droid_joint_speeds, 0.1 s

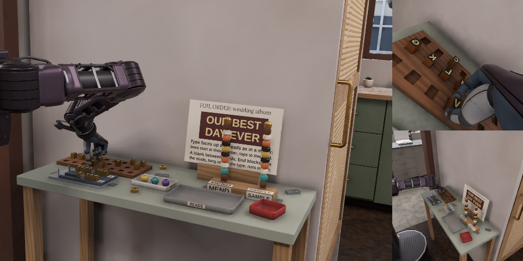R joints 92 10 -119 96 -134 60 -81, 517 63 25, 0 0 -100, 99 15 0, 6, tips 13 25 104, 13 51 105, 6 37 60, -8 33 54, -18 33 49. Torso joints 642. Base. Camera -541 -975 462, 83 51 -21, 53 -85 5

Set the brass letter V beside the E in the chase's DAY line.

[0.24, 0.12, 0.10, 0.30, 0.17, 0.15, -0.01, 1.00, 0.000, 0.000, 0.000, 0.000, 0.000, 0.000, 0.000, 0.001, -0.017, 0.000, 0.000, -0.009, 0.000, 0.000, 0.000, 0.000, 0.000, 0.000, 0.00]
